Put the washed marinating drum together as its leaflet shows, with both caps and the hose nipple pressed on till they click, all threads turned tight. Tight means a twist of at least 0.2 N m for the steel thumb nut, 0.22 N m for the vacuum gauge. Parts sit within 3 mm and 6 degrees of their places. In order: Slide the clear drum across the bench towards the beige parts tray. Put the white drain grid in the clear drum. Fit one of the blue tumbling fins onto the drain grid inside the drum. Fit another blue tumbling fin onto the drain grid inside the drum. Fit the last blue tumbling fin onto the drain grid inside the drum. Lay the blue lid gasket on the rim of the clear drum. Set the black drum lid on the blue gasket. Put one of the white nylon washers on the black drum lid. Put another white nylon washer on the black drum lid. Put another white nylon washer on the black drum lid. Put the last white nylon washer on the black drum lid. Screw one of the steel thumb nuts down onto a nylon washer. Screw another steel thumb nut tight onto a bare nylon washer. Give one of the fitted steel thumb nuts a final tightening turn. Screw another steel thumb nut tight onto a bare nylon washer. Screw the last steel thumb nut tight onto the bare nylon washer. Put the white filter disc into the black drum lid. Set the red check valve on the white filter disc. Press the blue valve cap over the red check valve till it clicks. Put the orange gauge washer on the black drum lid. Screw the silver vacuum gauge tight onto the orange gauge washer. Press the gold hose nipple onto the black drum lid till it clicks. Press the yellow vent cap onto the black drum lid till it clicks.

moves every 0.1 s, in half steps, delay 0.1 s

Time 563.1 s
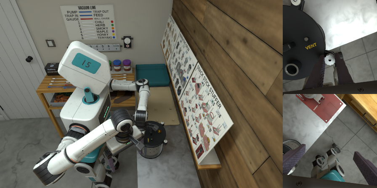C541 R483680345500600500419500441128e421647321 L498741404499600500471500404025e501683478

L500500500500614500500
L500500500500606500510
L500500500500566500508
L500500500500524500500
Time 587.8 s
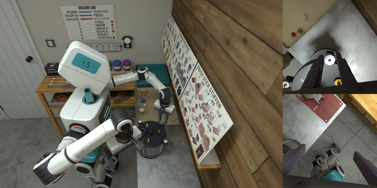C541 R483680345500600500419500441128e421647321 L536740448500600500592500460033e502682515

L500500500499390498500
L500498500499388498500
L500500500500388500500
L500500500500398500487
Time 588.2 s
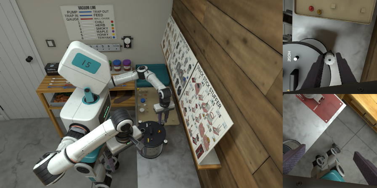C541 R483680345500600500419500441128e421647321 L535740448501600500591499542033e502680515

L500500500500438500500
L500500500500478500500
hold
hold
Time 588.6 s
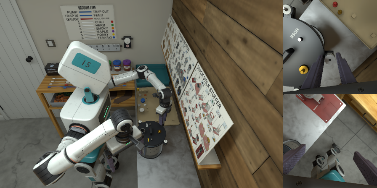C541 R483680345500600500419500441128e421647321 L535740448500600500560499580032e502679515

hold
L500500500500508500500
L500500500500548500494
L500500500500590500500
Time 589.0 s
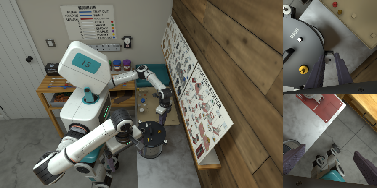C541 R483680345500600500419500441128e421647321 L535740448500600500561499579025e502679515

L500500500500606500500e500502503
L500500500500610500500
L500500500500610500500
L502500499500610500500
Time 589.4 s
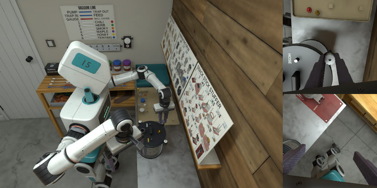C541 R483680345500600500419500441128e421647321 L535740448501600500599499515025e502680515

L502500499500610500500
L502500499500610500500
L502500499500610500500
L502500499500610500500
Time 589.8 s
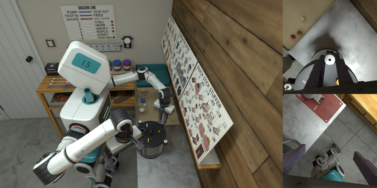C541 R483680345500600500419500441128e421647321 L535740448500600500577500437025e503683515

L502500499500610500500
L502500499500610500500
L502500499500612500500
L502500499500612500500e498496501
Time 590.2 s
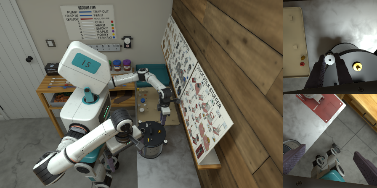C541 R483680345500600500419500441128e421647321 L535740448500600500504500400025e503685515

L500500500500610500500
L500500500500602500510
L500500500500564500508
hold
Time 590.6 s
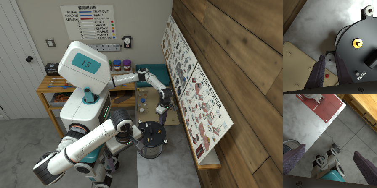C541 R483680345500600500419500441128e421647321 L535740448499600500429500429025e503685515

hold
hold
hold
L500500500500492500500
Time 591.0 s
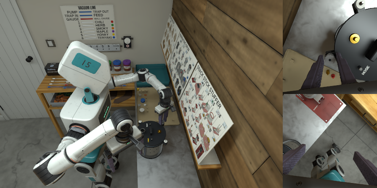C541 R483680345500600500419500441128e421647321 L535740448499600500423500436033e503685514

L500500500500454500500
L500500500500412500500
L500500500500394500500
L500500500500390500500
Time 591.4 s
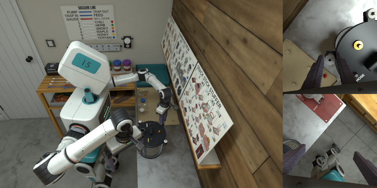C541 R483680345500600500419500441128e421647321 L535740448499600500449500414033e503685515

L500500500500390500500
L500500500500390500500
L500500500500390500500
L500500500500390500500
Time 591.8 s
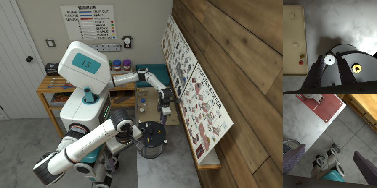C541 R483680345500600500419500441128e421647321 L535740448500600500531500405033e503684515

L500500500500390500500
L500500500500390500500e497486502
L500500500499390498500
L500500500499388498500
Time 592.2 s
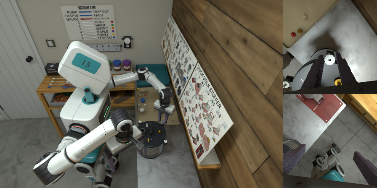C541 R483680345500600500419500441128e421647321 L536740448500600500592500460033e502682515

L500500500500388500500
L500500500500390500500
L500500500500390500500
L500500500500398500488
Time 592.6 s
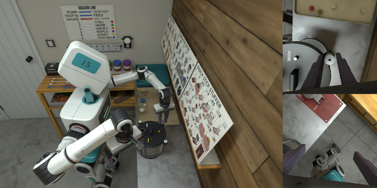C541 R483680345500600500419500441128e421647321 L535740448501600500591499542033e502680515

L500500500500438500500
L500500500500478500500
hold
hold
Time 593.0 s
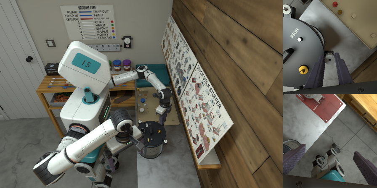C541 R483680345500600500419500441128e421647321 L535740448500600501560499580026e502679515

hold
L500500500500502500494
hold
hold
L500500500500546500500
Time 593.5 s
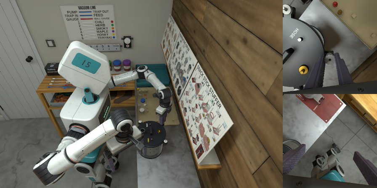C541 R483680345500600500419500441128e421647321 L535740448500600501560499580025e502679515

L500500500500594500500
L500500500500608500500e500502503
L500500500500610500500
L500500500500610500500
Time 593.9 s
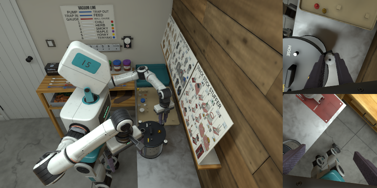C541 R483680345500600500419500441128e421647321 L535740448500600500593499536025e502680515

L500500500500610500500
L500500500500610500500
L502500499500610500500
L502500499500610500500
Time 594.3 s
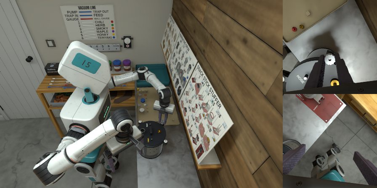C541 R483680345500600500419500441128e421647321 L535740448501600500589499454025e502682515

L502500499500610500500
L502500499500610500500
L502500499500610500500
L502500499500612500500
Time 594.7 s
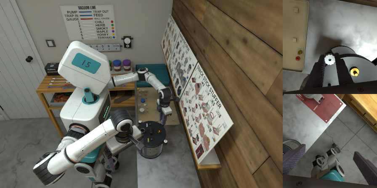C541 R483680345500600500419500441128e421647321 L535740448500600499525499403025e503684515

L502500499500612500500e500500497
L502500499500610500500
L502500499500602500510
L502500499500564500507
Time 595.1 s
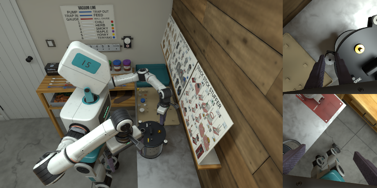C541 R483680345500600500419500441128e421648321 L535740448499600500444499417025e503685515

hold
hold
L498500501500492500500
L500500500500454500500
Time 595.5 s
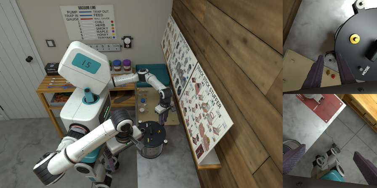C541 R483680345500600500419500441128e421648321 L536740448499600500423499436032e503686514

L500500500500412500500
L500500500500392500500
L500500500500390500500
L500500500500390500500
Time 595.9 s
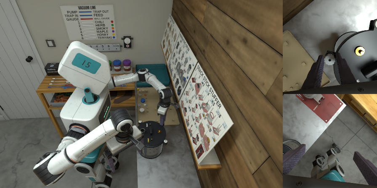C541 R483680345500600500419500441128e421648321 L536740448500600500469500405032e503685515

L500500500500390500500e498488501
L500500500500390500500
L500500500500390500500
L500500500500390500500
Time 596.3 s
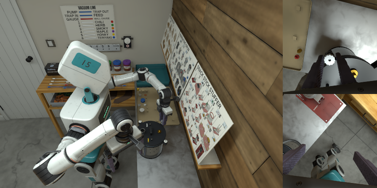C541 R483680345500600500419500441128e421647321 L536740448500600500550500413032e503683515

L500500500500390500500
L500500500500390500500
L500500500500388500500
L500500500499388498500e497486502
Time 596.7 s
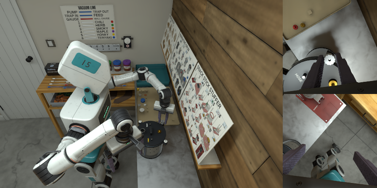C541 R483680345500600500419500441128e421647321 L536740448500600500598500480032e503682515

L500500500499390498500
L500500500500390500500
L500500500498398501488
L500500500500438500500
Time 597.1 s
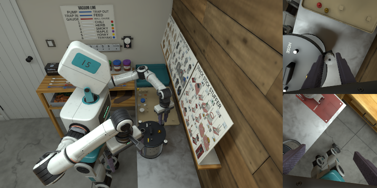C541 R483680345500600500419500441128e421647321 L536740448500600500580499560032e502680515

L500500500500478500500
hold
hold
hold
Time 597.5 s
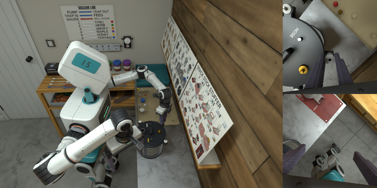C541 R483680345500600500419500441128e421647321 L536740448500600500559500580025e502679515

L500500500500508500500
L500500500500548500495
L500500500500590500500
L500500500500606500500
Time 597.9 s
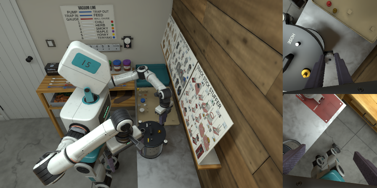C541 R483680345500600500419500441128e421647321 L535740448500600500578500563025e502680515

L500500500500610500500
L500500500500610500500
L500500500500610500500e500504503
L500500500500610500500
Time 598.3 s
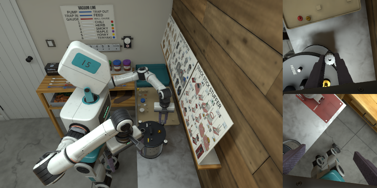C541 R483680345500600500419500441128e421647321 L535740448500600500599500484025e503682515

L500500500500610500500
L500500500500610500500
L502500499500610500500
L502500499500610500500
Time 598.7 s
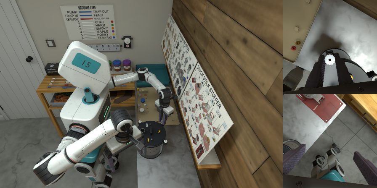C541 R483680345500600500419500441128e421647321 L535740448500600500554500416025e503683515

L502500499500610500500
L502500499500612500500
L502500499500612500500e500500500
L502500499500610500500
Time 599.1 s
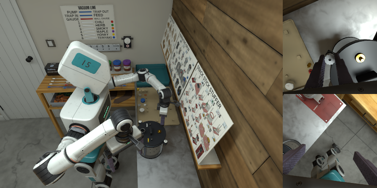C541 R483680345500600500419500441128e421647321 L535740448500600500472500404025e503685515

L502500499500602500510
L502500499500564500508
hold
hold
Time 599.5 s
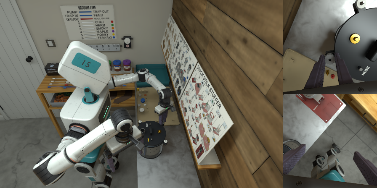C541 R483680345500600500419500441128e421647321 L535740448500600500423500436027e503686515

hold
L500500500500500500500
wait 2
L500500500500452500500
L500500500500406500500
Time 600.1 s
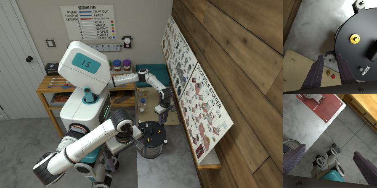C541 R483680345500600500419500441128e421647321 L536740448500600500426500433033e503686515

L498500501500392500500
L498500501500390500500
L500500500500390500500
L502500499500390500500e497486500
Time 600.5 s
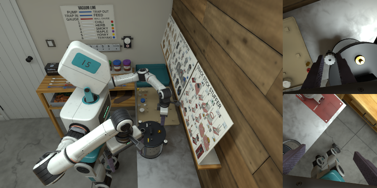C541 R483680345500600500419500441128e421647321 L535740448500600500500500400033e503685515

L502500499498390501500
L500500500498390501500
L500500500500388500500
L500500500500390500500
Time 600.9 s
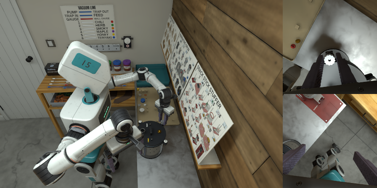C541 R483680345500600500419500441128e421648321 L536740448500600500575500433033e503683515

L500500500500390500500
L500500500500390500500
L499500498500390500500
L500500500500390500500
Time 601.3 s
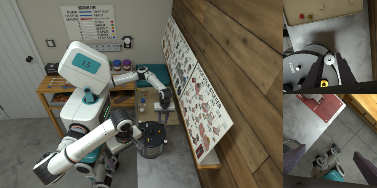C541 R483680345500600500419500441128e421648321 L536740448500600500599500512033e502682515

L500500500500390500500e497488502
L500500500499398498488
L498500501500436500500
L500500500500478500500
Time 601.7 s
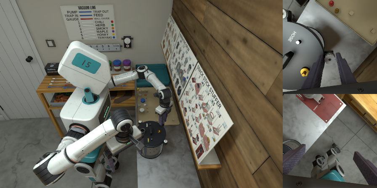C541 R483680345500600500419500441128e421647321 L535741448500600500563500578033e502680515

hold
L500500500
hold
L500500500500508500500
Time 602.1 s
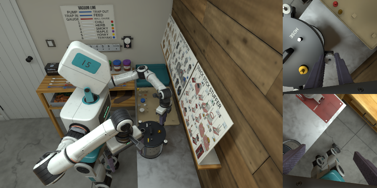C541 R483680345500600500419500441128e421647321 L535740448500600500560500580026e502679515

L500500500500546500494
L500500500500588500500
L500500500500608500500
L500500500500610500500
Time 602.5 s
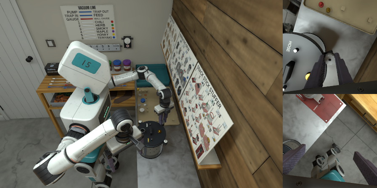C541 R483680345500600500419500441128e421647321 L535740448500600500589500546025e502680515

L500500500500610500500
L500500500500610500500
L500500500500610500500e500502500
L500500500500610500500
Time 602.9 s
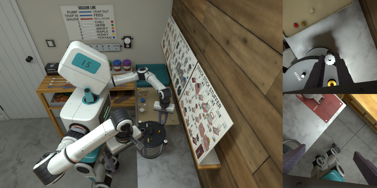C541 R483680345500600500419500441128e421647321 L535741448500600500593500464025e503683515

L500500500500610500500
L502500499500610500500
L502500499500612500500
L502500499500612500500
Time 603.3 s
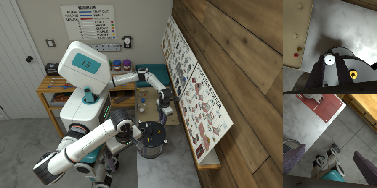C541 R483680345500600500419500441128e421648321 L535741448500600500535500406025e503684515

L502500499500610500500
L502500499500610500500
L502500499500610500500
L502500499500602500510
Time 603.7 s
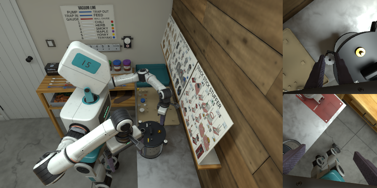C541 R483680345500600500419500441128e421648321 L535741448499600500453500412025e503686515

L502500499500564500507
hold
hold
hold
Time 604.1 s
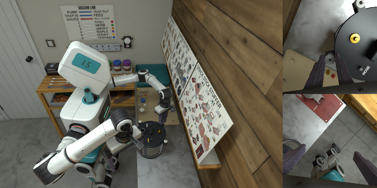C541 R483680345500600500419500441128e421648321 L535741448500600500423500437031e503687514

hold
L500500500500492500500e498494504
L500500500500454500500e498490501
L500500500500412500500
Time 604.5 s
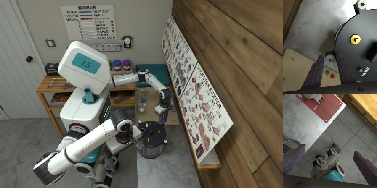C541 R483680345500600500419500441128e421647321 L536741448500600500428500431032e503686514

L500500500500392500500
L500500500500390500500
L500500500500390500500
L500500500500390500500
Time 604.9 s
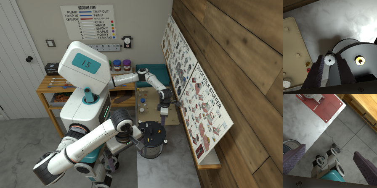C541 R483680345500600500419500441128e421648321 L536741448500600500500500400032e503685515

L500500500500390500500
L500500500500390500500
L500500500499390498500e498490504
L500500500499390498500
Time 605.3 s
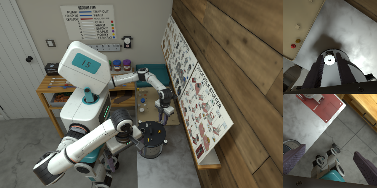C541 R483680345500600500419500441128e421648321 L536741448500600500575500433032e503684515

L498500501500390500500
L500500500500390500500
L502500499500390500500
L500500500498390501500e497486500
